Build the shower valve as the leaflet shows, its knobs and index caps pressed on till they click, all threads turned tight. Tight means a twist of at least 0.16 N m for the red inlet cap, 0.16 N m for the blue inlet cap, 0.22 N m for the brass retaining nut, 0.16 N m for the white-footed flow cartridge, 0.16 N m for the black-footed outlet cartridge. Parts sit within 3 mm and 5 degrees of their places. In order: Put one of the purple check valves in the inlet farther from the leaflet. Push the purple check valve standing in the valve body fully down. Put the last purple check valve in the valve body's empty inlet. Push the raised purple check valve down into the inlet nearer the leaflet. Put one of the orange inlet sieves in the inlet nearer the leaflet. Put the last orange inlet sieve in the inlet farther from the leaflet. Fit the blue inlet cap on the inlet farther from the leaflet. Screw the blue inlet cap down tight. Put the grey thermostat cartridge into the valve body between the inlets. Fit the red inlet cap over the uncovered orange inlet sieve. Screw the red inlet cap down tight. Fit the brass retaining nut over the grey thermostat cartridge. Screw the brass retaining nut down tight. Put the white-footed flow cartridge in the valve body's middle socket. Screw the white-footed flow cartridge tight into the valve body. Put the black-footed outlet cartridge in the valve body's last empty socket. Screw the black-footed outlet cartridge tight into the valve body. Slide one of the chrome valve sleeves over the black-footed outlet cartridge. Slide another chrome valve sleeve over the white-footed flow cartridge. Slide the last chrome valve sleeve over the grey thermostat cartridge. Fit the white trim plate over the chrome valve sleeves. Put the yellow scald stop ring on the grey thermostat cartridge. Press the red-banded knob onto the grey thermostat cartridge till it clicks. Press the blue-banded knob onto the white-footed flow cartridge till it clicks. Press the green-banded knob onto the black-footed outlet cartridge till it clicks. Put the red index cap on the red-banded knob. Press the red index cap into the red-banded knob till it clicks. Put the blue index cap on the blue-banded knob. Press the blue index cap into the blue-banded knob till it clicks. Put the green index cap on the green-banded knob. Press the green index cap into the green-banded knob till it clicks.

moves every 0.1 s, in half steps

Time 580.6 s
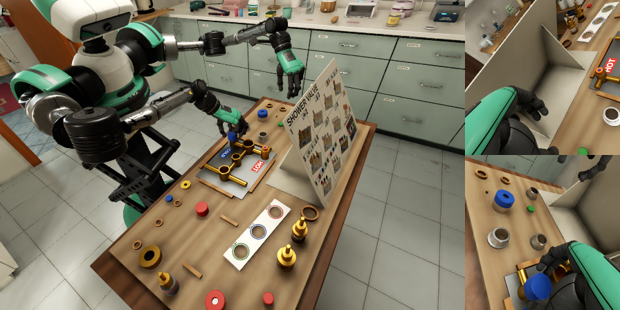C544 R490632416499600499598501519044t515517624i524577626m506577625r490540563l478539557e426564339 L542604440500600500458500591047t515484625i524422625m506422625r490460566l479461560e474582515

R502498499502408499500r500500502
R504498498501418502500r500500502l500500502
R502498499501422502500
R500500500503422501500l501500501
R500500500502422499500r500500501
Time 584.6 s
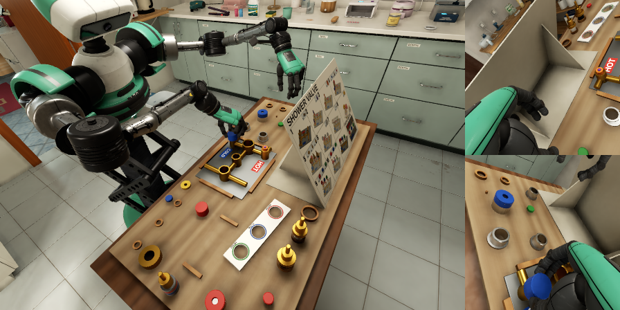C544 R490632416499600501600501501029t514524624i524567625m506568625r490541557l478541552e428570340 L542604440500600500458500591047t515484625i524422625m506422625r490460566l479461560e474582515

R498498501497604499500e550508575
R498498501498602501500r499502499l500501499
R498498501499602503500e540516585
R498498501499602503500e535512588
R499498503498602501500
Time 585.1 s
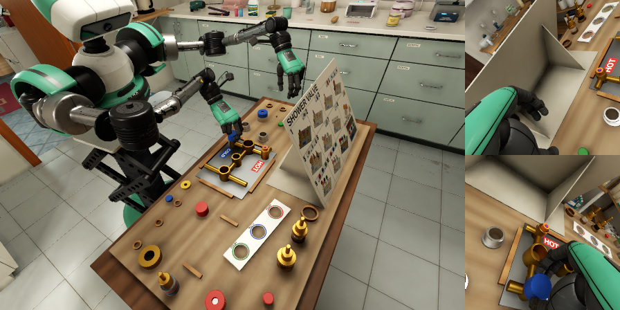C544 R490632416500600501560500420029t514523624i524567625m506568625r490543556l478542550e438573360 L542604440500600500458500591047t515484625i524422625m506422625r490460566l479461560e474582515

R499498503498598501500e521516579
R499496503499566503500
Rt505518496
R498496501501506502500
hold
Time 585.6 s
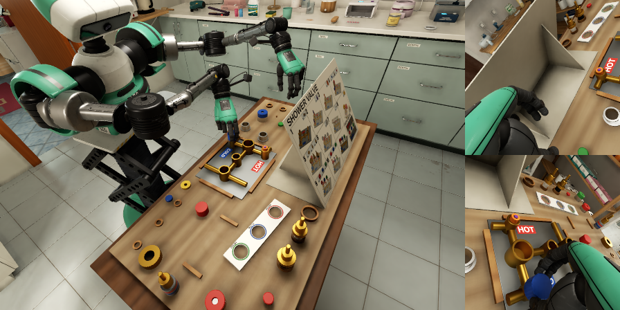C544 R491632416501600500517500401029t514524624i524567625m506568625r490543556l478542550e441576371 L542604440500600500458500591047t515484625i524422625m506422625r490460566l479461560e474582515

hold
R499498503t503515496i499492498m500492497
R499498503501492502500t501506499i500497499m500497499
R499498503501458502500t500499500i500501500m500501500e497464477
R499498503499422503500t500498500m500501500e489446449
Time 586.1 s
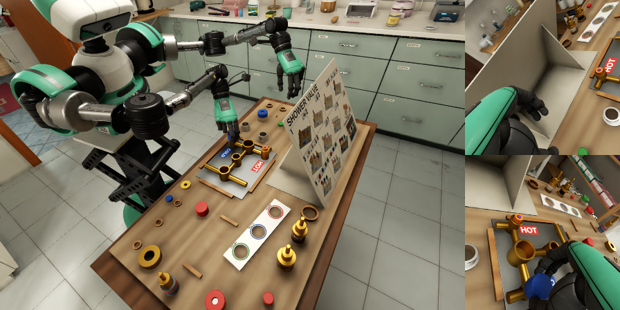C544 R491632416501600500529500404030t514523624i524568625m506569625r490543556l478542550e441573368 L542604440500600500458500591047t515484625i524422625m506422625r490460566l479461560e474582515

R498498501499404503500t500498500i500502500m500502500
R496500500501400502500t499498500i500503500m500502500
R497498499500398500500t499495500i500506500m500505500r500499501l500500501
R497500499500398500500t500496500i499507500m500506500r500498504l500498504
R500500500500400500500m501504500l501497504e455494422
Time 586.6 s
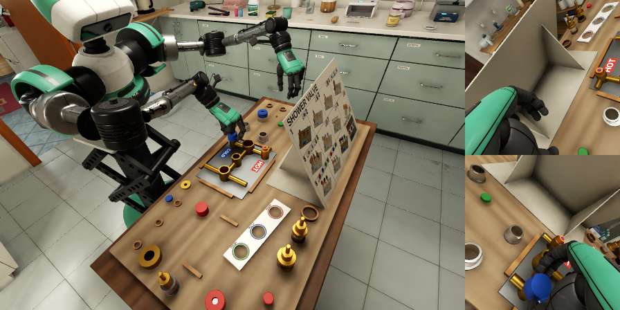C544 R490632416500600499594500465042t514518624i524574626m506575626r490542557l478541552e433566349 L542604440500600500458500591047t515484625i524422625m506422625r490460566l479461560e474582515

R500500500500400500500i500502500r500498506l501499503
R500498500501400502500t501500500r500500504l501500502e455496440
R499500498503402501500r500500504l500500502
R501498497503410501500r500500502
R502500499503418501500r500500502l500500502e485500483
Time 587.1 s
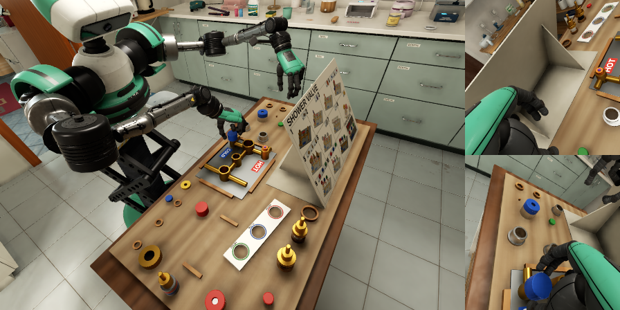C544 R490632416500600499586501551044t515517624i524576626m507576626r490541564l478539556e423566335 L542604440500600500458500591047t515484625i524422625m506422625r490460566l479461560e474582515

R503500501503422501500r500500502
R502500499501424502500l501500502
R502500499501422502500e513538511
R502500499500414500500r500499501
R500500500500404500500l500500501
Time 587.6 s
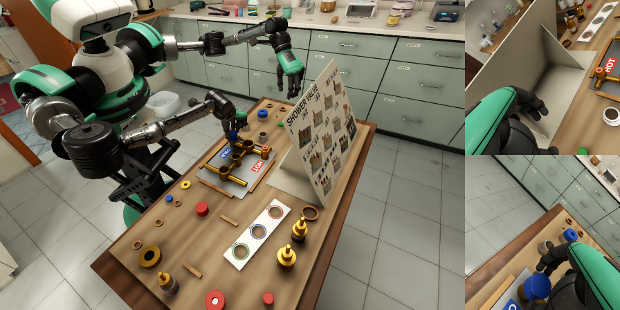C544 R490632416500600499530501595044t515517624i524576626m507576626r490541566l479539559e425573337 L542604440500600500458500591047t515484625i524422625m506422625r490460566l479461560e474582515

R498500501500398500500e543532561
R499498503502398499500
R501498502500398500500
R500500500498398501500e548498601
R500500500498398501500
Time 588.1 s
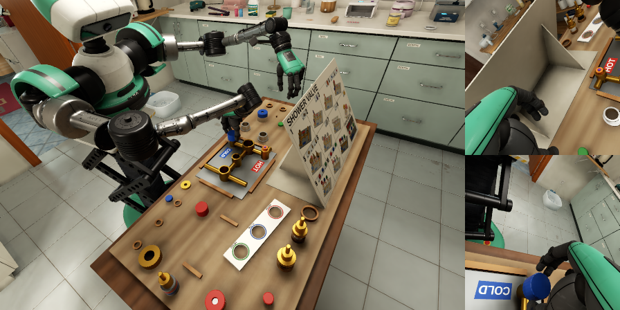C544 R490632416500600500449500586044t515517624i524576626m507576626r490540566l478539559e437578357 L542604440500600500458500591047t515484625i524422625m506422625r490460566l479461560e474582515

R500500500497402499500
R500498500497432499500
R499498498497472499500
R500500496497494499500
R501500497 L499500498
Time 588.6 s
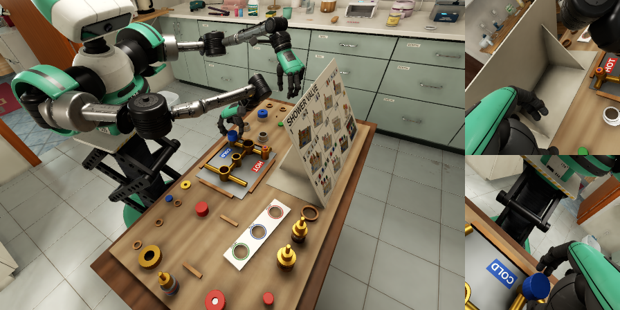C544 R490632416500600500410500543044t515517624i524576626m507576626r490540566l478539559e442577373 L542604440500600500458500591047t515484625i524422625m506422625r490460566l479461560e474582515

hold
Rt500502500i500498500m500498500
Rt500505500i500495500m500494500
Ri500495500
R500500500500502500500t500504500i500494500m500494500
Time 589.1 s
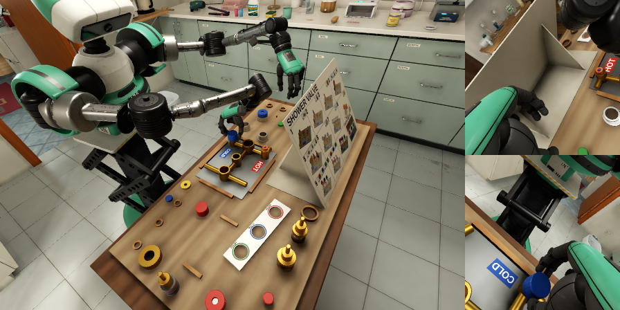C544 R490632416500600499410500543038t515520624i524573626m507573626r490540566l478539559e442577373 L542604440500600500458500591047t515484625i524422625m506422625r490460566l479461560e474582515

R498500501500504500500t500503500i500494500m500494500
R498500501500534500500t500504500i500494500m500494500e491498462
R500500500500572500500t500502499i499498499m500499499
R501500497500594500500t501510498i499496499m499497498r500501498l501500499
R501502497502600499500t502517496i498493498m499493497r500500497l501500497e458504393
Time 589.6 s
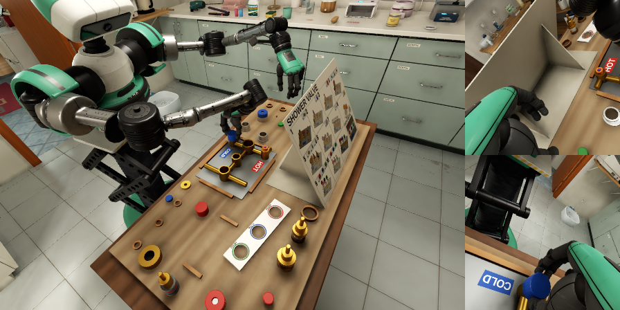C544 R490632416500600499430501572032t515521624i524569626m507568626r490540566l478539559e438578360 L542604440500600500458500591047t515484625i524422625m506422625r490460566l479461560e474582515

R499500498502602499500t502519496i499492498m500492497r500500497
R498498501502602499500i498490498m500490497r500500497l501500497
R498500501500602500500r500500497e450476422
R500500500500602500500t503518496r500500497l500500498
R500500500502594499500r500500497l500500498
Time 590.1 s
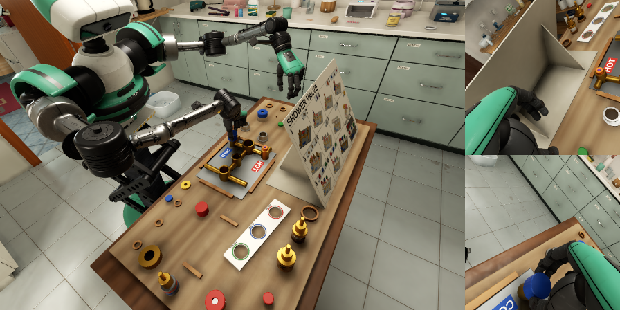C544 R490632416499600499525502597029t514523624i524568626m506568625r490540561l479540555e426573338 L542604440500600500458500591047t515484625i524422625m506422625r490460566l479461560e474582515

R498500501501582497500e478446475
R498500501501576497500m500491497r500501497l500501498
R498500501500576500500e494468497
R498500501500576500500e499512498
R498500501500580500500r500501499l500501499
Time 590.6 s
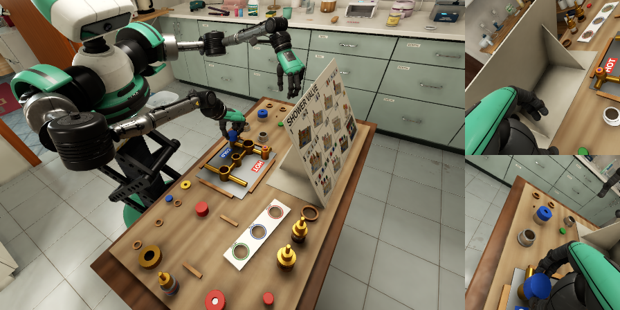C544 R490632416500600500582500557029t514524624i523568626m506568625r490541558l478541552e423565335 L542604440500600500458500591047t515484625i524422625m506422625r490460566l479461560e474582515

R498500501500590500500
R499500503500600500500
R501500502497602499500i499490497r499501499l500501499
R501498502497602499500
R501498502498602501500e548510579
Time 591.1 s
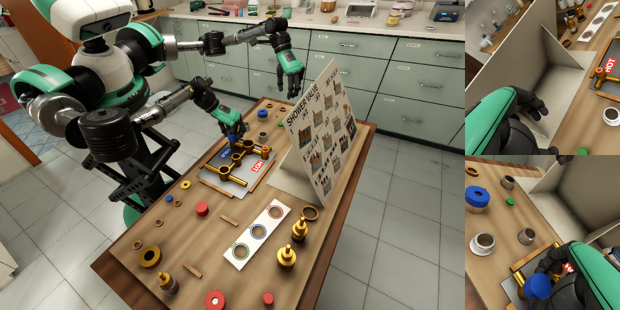C544 R490632416500600500596500473029t514523624i524568625m506568625r490542556l478542551e431569346 L542604440500600500458500591047t515484625i524422625m506422625r490460566l479461560e474582515

R499498503498604501500e545502587
R499498503498604501500t505518496i499491498r500501499e539506588
R499498503498602501500e532508587
R499498503498602501500
R499498503498584501500e516518566
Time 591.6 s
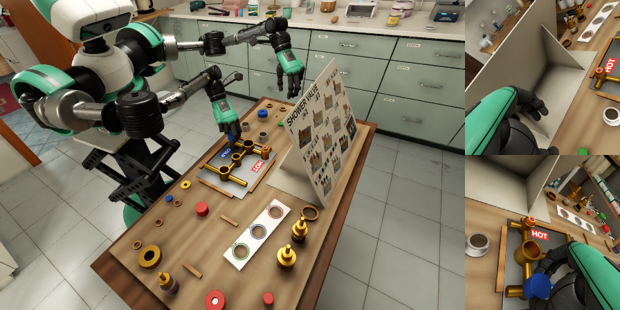C544 R490632416501600500535500407029t514523624i524567626m506568626r490543556l478542551e440571367 L542604440500600500458500591047t515484625i524422625m506422625r490460566l479461560e474582515

R499498503498544501500
hold
hold
Rt504515496i498493498m499492497
R501498502501494502500t501506499i499497499m500497499
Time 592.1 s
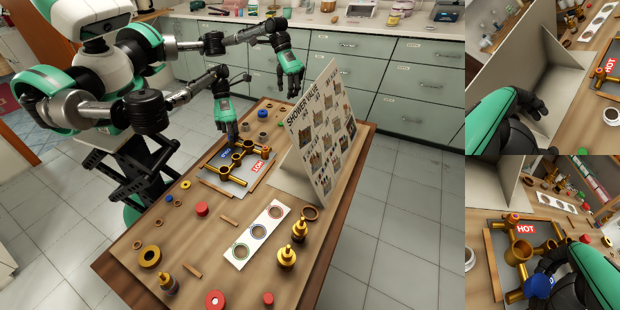C544 R490632416501600500517500401029t514524624i524568626m506568626r490543556l478542551e441572371 L542604440500600500458500591047t515484625i524422625m506422625r490460566l479461560e474582515

R502498504500460500500t500499500i500501500m500501500e495474478
R501500502498422501500e487452453
R498500501499402503500t500498500i501502500m500501500
R497500499499398503500t499498500i500503500m500502500
R497498499500398500500t499495500i500506500m500505500r500500501l500500501
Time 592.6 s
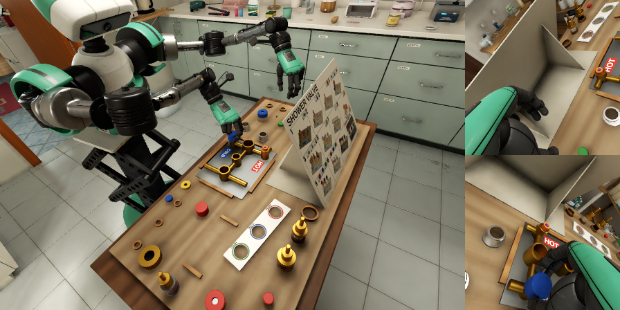C544 R490632416500600500574500433034t515521624i525571626m506571626r490543556l478542551e437565358 L542604440500600500458500591047t515484625i524422625m506422625r490460566l479461560e474582515

R500498500500400500500t500495500i499506500m500507499r500498504l500498503
R500500500500400500500t500497500m500505499r500499504l501498505e456490424
R500500500503400501500t501499500m500502500r500498506l501499503
R499498498503400501500r500499505l501499504
R499500498503402501500m500499500r500500504l501499504e465500455
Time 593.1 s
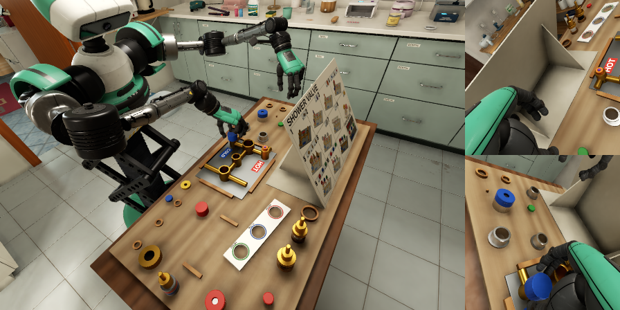C544 R490632416499600499599501510045t515517624i524576626m506577625r490541561l478540555e426563339 L542604440500600500458500591047t515484625i524422625m506422625r490460566l479461560e474582515

R500500500502410499500r500500502
R502498499502420499500r500500502l500500502
R504496500500424500500l500500501
R502498499501426502500
R501498502501426502500r500500501e507566505
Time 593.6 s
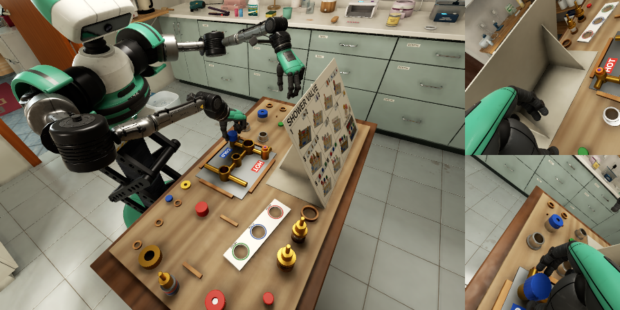C544 R490632416500600499558501581044t515517624i524577626m506576625r490540565l478539559e423566335 L542604440500600500458500591047t515484625i524422625m506422625r490460566l479461560e474582515

R500500500500418500500
R499502498500406500500
R500500500500400500500
R501498502500398500500
R501500502500398500500
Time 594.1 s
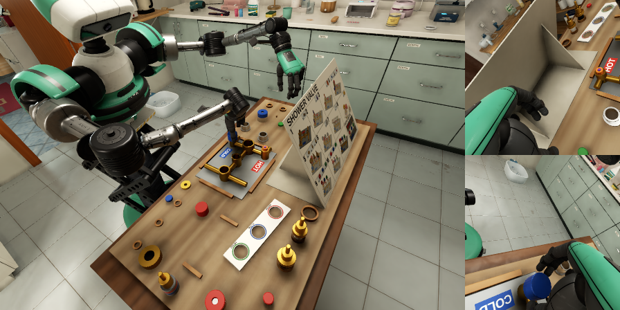C544 R490633416500600499478501598044t515517624i524577626m506576625r490540566l478539559e431580346 L542604440500600500458500591047t515484625i524422625m506422625r490460566l479461560e474582515

R500500500500398500500e549492598
R500500500498398501500
R500498500497398499500e536478612
R498498501497424499500
R501498497497464499500
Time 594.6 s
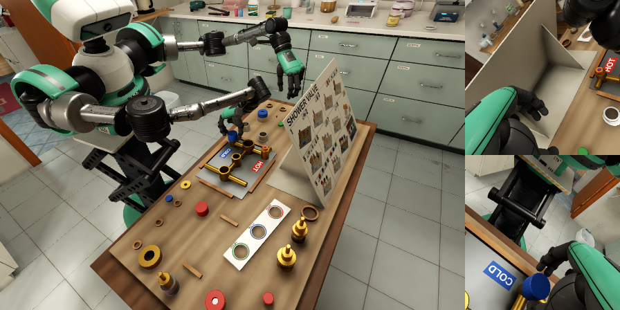C544 R490632416500600501412499547044t515517624i524577626m506576625r490540566l478539559e441577372 L542604440500600500458500591047t515484625i524422625m506422625r490460566l479461560e474582515

hold
R501500497
Rt500501500i500499500
Rt500505500i500494500m500495500
R498498501499502498500
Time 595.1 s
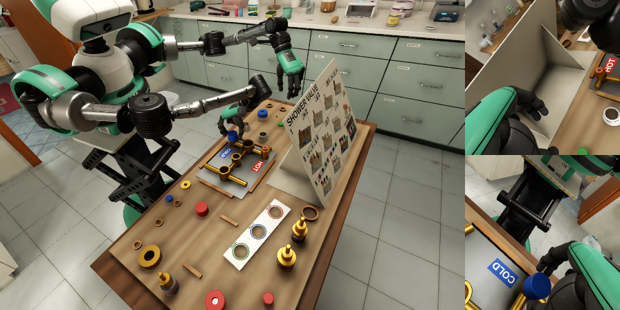C544 R490632416500600500410500543042t515518624i524575626m506575625r490540566l478539559e442577373 L542604440500600500458500591047t515484625i524422625m506422625r490460566l479461560e474582515

R500498500t500505500i500494500m500495500
R500500500499502498500t500504500i500494500m500495500
R500500500499526498500t500504500i500498500m500495500
R500500500499566498500t500499500m500495500
R499500498500592500500t500502499i499496499m500499499e471506400
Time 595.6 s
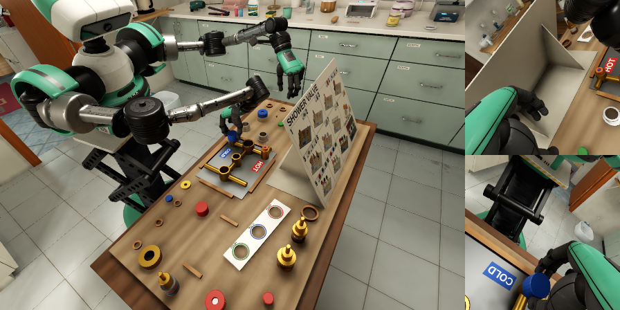C544 R490632416501600498422502563032t515522625i524570626m506569626r490540566l478539559e440578366 L542604440500600500458500591047t515484625i524422625m506422625r490460566l479461560e474582515

R501500497502600499500t501510498i499492498m500496498r500500498l500500499
R501500497502602499500t502517496i499490497m500493497r500500497l501500497
R500500500502602499500t503520495i499488497m500491497e447490406
R500500500502602499500r500500497
R499498498503602496500r500500497l501500498
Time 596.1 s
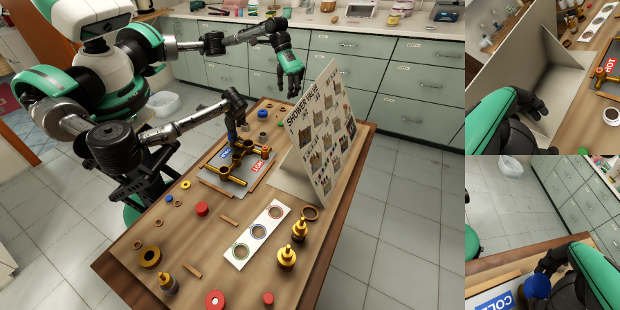C544 R490633416500600498503502600030t514524624i525568625m507568625r490540563l479539557e429576342 L542604440500600500458500591047t515484625i524422625m506422625r490460566l479461560e474582515

R499498498503596496500l500500498e463454451
R500498500502586499500r500500497l500500498
R498498501502578499500t503518496m499491497l500500498
R498498501502578499500e492484493
R498498501502580499500r500501497l500501498e499512498
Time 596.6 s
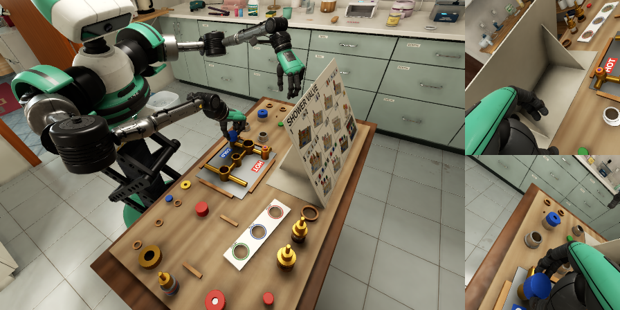C544 R490632416501600499567500574029t514524624i525568626m506569625r490540559l479540554e423566334 L542604440500600500458500591047t515484625i524422625m506422625r490460566l479461560e474582515

R500498500501586497500
R500498500499592498500t505518495
R501498502499600498500r500501499l500501499
R499498503499602498500e545506560
R499498503499602498500
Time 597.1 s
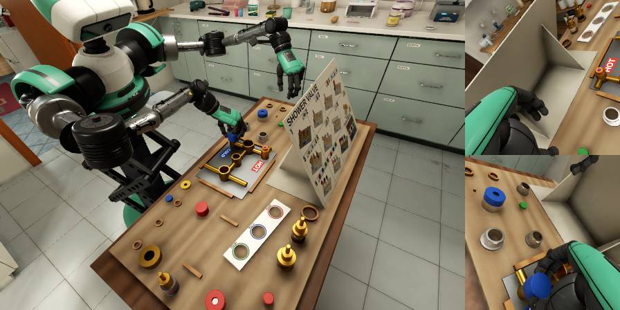C544 R490633416500600500600500500029t515524624i525568626m506568625r490541557l478541552e429569342 L542604440500600500458500591047t515484625i524422625m506422625r490460566l479461560e474582515

R501498502500602500500i497489497r499501499e548510579
R501498502500602500500
R501498502499602498500e538520586
R499498503499602498500e530514588
R499498503500602500500
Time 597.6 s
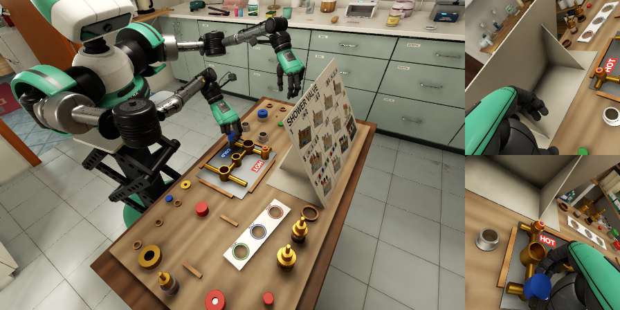C544 R490633416502600500552499415029t514524624i523568626m505568625r490542556l478541551e439573362 L542604440500600500458500591047t515484625i524422625m506422625r490460566l479461560e474582515

R499498503498584501500e515516569
R499498503498546501500
hold
hold
Rt504515497i499491498m500493498
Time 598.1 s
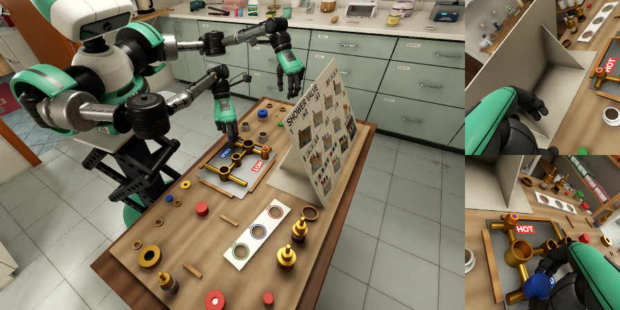C544 R490633416502600499516499401029t514524624i523568626m505568625r489542556l478541551e441576371 L542604440500600500458500591047t515484625i524422625m506422625r490460566l479461560e474582515

R501498502501492502500t501506499i500497499m500497499
R502498504499454503500t500499500i500501500m500501500e497468472
R501498502498416501500t500499500i500501500m500501500e489446449
R498498501498396501500t500498500i500502500m500501500
R497498499499392503500t499498500i500503500m500502500
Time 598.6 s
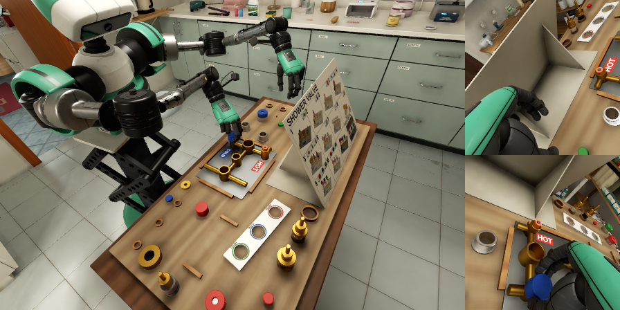C544 R491632416502600499562498422034t515521624i524570626m505570625r489542556l478541551e439568361 L542604440500600499458501591047t515484625i524422625m506422625r490460566l479461560e474582515

R496502497499392503500t499495500i500506500m500505500r500500501l500500501
R499500498498392501500t500496500i500506500m501506500r500500503
R500498500498392501500m501504500r500499503l501498505e452490421
R498498501501394502500r500498507l501499503
R497498499501400502500l501498504e457494443
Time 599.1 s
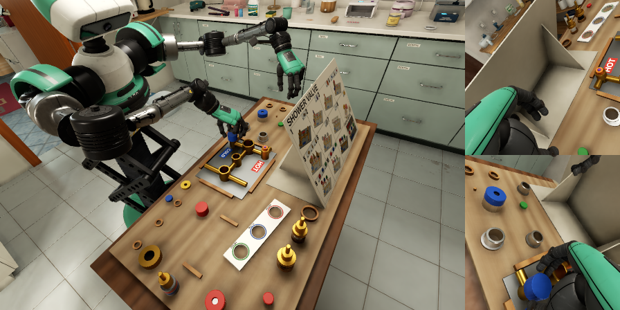C544 R490632416501600498600499500044t515518624i524576626m506576625r490542559l478540554e427565340 L542604440500600500458500591047t515484625i524422625m506422625r490460566l479461560e474582515

R499500498501404502500r500500504l501498503
R502500499501410502500r500500502l501499503
R504498498502418499500r500500502
R504498498502424499500
R502500499501422502500l500500501
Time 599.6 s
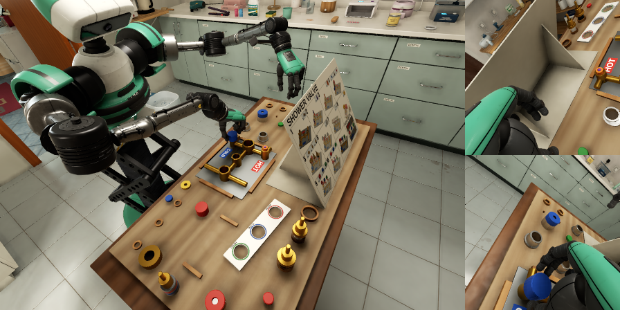C544 R490632416501600499568500573044t515517624i524577626m506576625r490540565l479539558e423567334 L542604440500600500458500591047t515484625i524422625m506422625r490460566l479461560e474582515

R501500502500418500500e515570517
R500500500500412500500
R499500498498404501500
R500498500498396501500
R499500503498392501500
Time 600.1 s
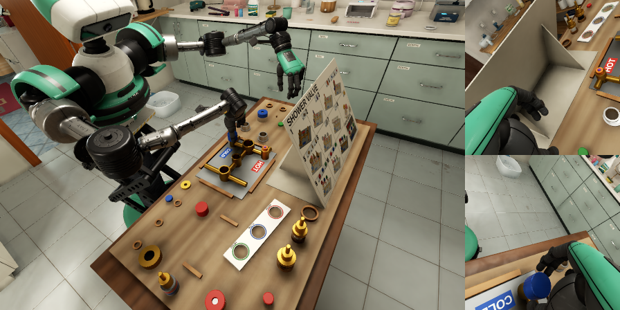C544 R490633416501600499485502599044t515517624i524577626m506576625r490540566l479538559e430580345 L542604440500600500458500591047t515484625i524422625m506422625r490460566l479461560e474582515

R501500502498390501500e554494603
R500500500498390501500e549476612
R500498500497392499500
R500498500497392499500
R500498500496408500500
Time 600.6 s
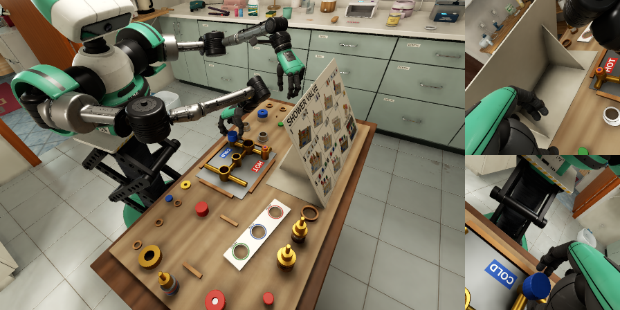C544 R490633416501600501409501541044t515517624i524577626m506576625r490540566l479538559e441578373 L542604440500600500458500591047t515484625i524422625m506422625r490460566l479461560e474582515

R501496497496450500500
R501498497495484498500
hold
hold
Rt500504500i500495500m500495500
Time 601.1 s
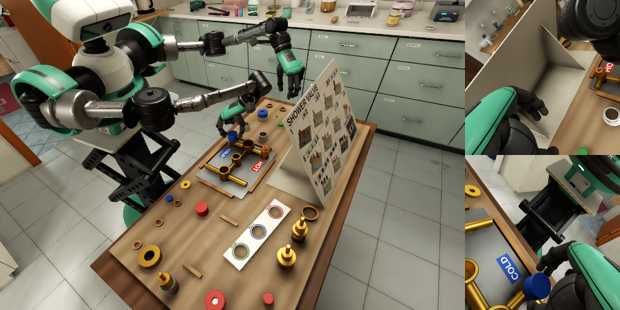C544 R490632416501600499402501519044t515517624i524577626m506576625r490540566l479538559e442577380 L542604440500600500458500591047t515484625i524422625m506422625r490460566l479461560e474582515

R500500500500502500500t500505500i500494500
Ri500494500m500495500
Rt500504500i500494500m500495500
Rt500503500i500494500m500495500
R498500501500508500500t500499500i500499500m500495500e500494491
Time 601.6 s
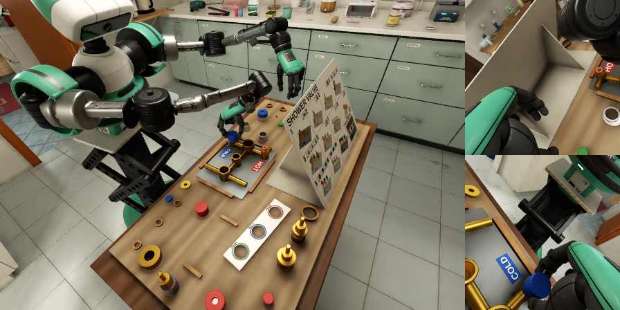C544 R490632416501600499402501520033t515522624i524569626m506570626r490540566l479538559e442577380 L542604440500600500458500591047t515484625i524422625m506422625r490460566l479461560e474582515

R500500500499544498500t501505499i500496499m500498499e496498457
R502502499501580497500t502517496i499492497m500494497r500500498l500501498
R501500497502600499500t503526493i498487496m500490496r500500497l501500497
R499500498502606499500t503528491i498485495m499488495l501501497e465512385
R499500498504608498500t504527492i498486496r500500497l501501497
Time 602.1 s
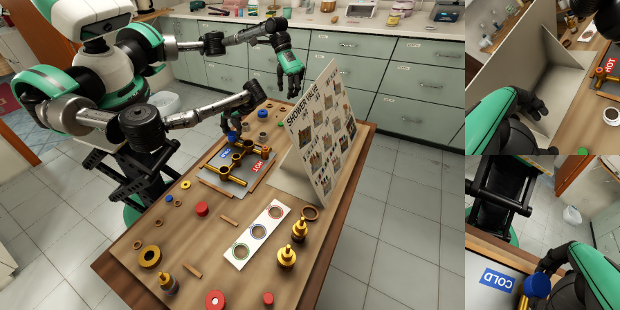C544 R490633416501600497436503577029t514524624i524568625m506568625r490540563l479539556e438579360 L542604440500600500458500591047t515484625i524422625m506422625r490460566l479461560e474582515

R497500499504608498500r500500497e448498392
R497500499502608499500t505526492l500500498
R498500501502608499500i498486496r500501497l500500498
R498500501504600498500e455466440
R498500501504590498500r500501497l500501498
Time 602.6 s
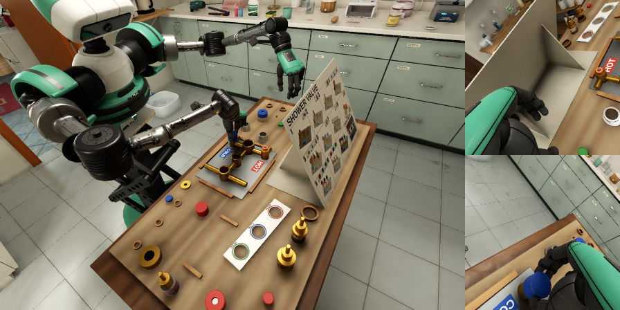C544 R490633416501600497519502598028t513524624i524568625m505567625r490541559l479540553e425575337 L542604440500600500458500591047t515484625i524422625m506422625r490460566l479461560e474582515

R498500501504586498500
R496500502502582499500e488470486
R496500502502580499500t506526492i497485496r500501498l500501499e495500494
R499500503501584497500
R499498503501590497500
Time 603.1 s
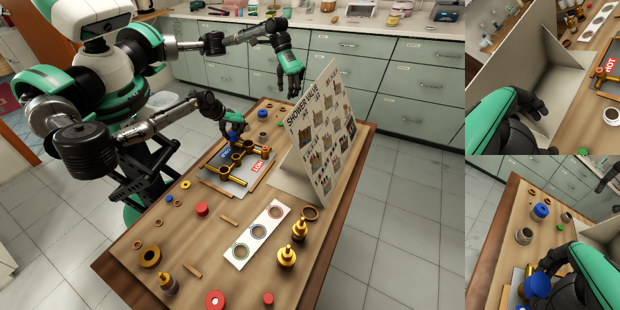C544 R490633416500600499586500551028t514524624i524568625m505567625r490542556l478541551e423569334 L542604440500600500458500591047t515484625i524422625m506422625r490460566l479461560e474582515

R499498503501596497500
R500498504501602497500
R502498504501596497500e545508560
R501498502499580498500
R502498499499568498500
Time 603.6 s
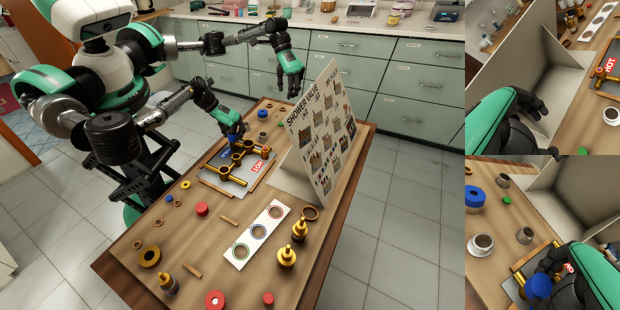C544 R490633416501600500596499471028t509524623i524567625m506569625r490542556l478542551e432572346 L542604440500600500458500591047t515484625i524422625m506422625r490460566l479461560e474582515

R502498499499564498500t512526492m500486495r500501500
R499498498499554498500e523506544
R498498496498538501500
R497498499500490500500
R496498497t515526492i498490497m498484494
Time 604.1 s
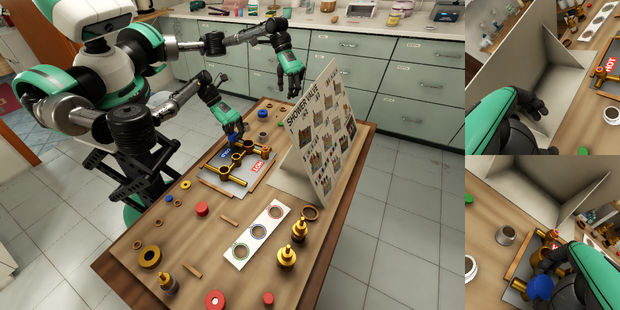C544 R491633417501600499583499444027t509525623i524564625m507570625r490543556l478542551e436573353 L542604440500600500458500591047t515484625i524422625m506422625r490460566l479461560e474582515

hold
hold
hold
Rt508518496i498493498m500490497
R499498498500500500500t502504499i499498499m500497499
